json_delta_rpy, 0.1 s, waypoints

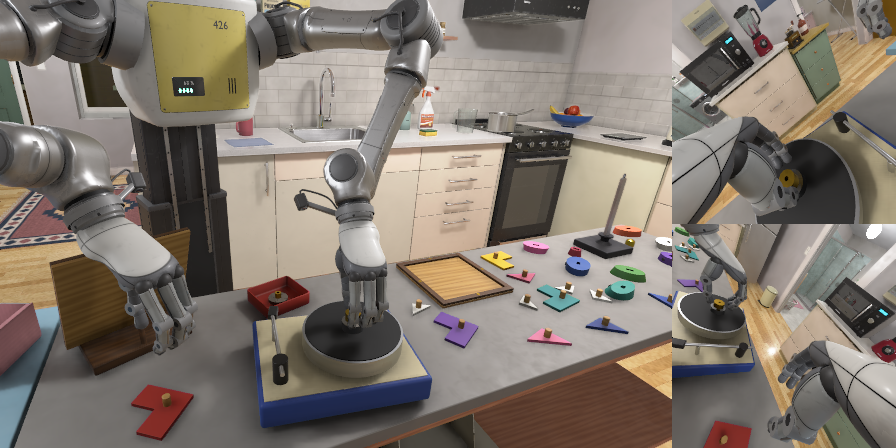R 580 -301 181, 0 0 -100, 94 34 0, 49, tips 13 18 134, 25 83 135, 7 83 135, -11 84 131. L 653 -21 125, 0 -1 -100, -90 43 0, 34, tips 14 -25 134, 25 -76 136, 6 -76 135, -11 -76 131. Camera 1049 -419 504, -69 62 -37, 66 75 3

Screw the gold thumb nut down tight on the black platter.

{"right": {"position": {"x": 0.9, "y": 0.9, "z": 0.4}, "rotation": {"roll": 0.2, "pitch": -0.2, "yaw": 0.7}, "thumb": {"thumb_x": -0.3, "thumb_y": -1.0, "thumb_z": -0.7}, "index": {"index_x": 0.8, "index_y": 0.1, "index_z": -1.0}, "middle": {"middle_x": 0.0, "middle_y": -0.2, "middle_z": -0.2}}, "left": {"position": {"x": -0.7, "y": 4.1, "z": -1.3}, "rotation": {"roll": 0.5, "pitch": -0.2, "yaw": 38.5}, "grip": 0.32, "thumb": {"thumb_x": 0.0, "thumb_y": -0.7, "thumb_z": -0.1}, "index": {"index_x": 0.0, "index_y": 0.1, "index_z": 0.0}, "middle": {"middle_x": 0.0, "middle_y": 0.3, "middle_z": 0.0}}}
